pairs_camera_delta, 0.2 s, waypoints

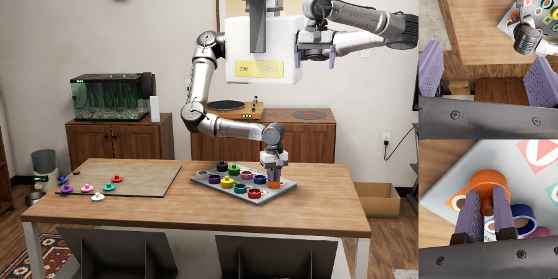R 245 144 1683, 4 95 30, -97 11 -23, 15. L 332 -237 1399, 3 95 30, -93 -8 36, 94. Base. Camera 705, -3 -95 -30

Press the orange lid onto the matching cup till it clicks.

R: position x=-1 y=+1 z=+0 grip=+14 | L: position x=+0 y=-1 z=+0 | base forward=+0 left=+0 turn_left=+0.0
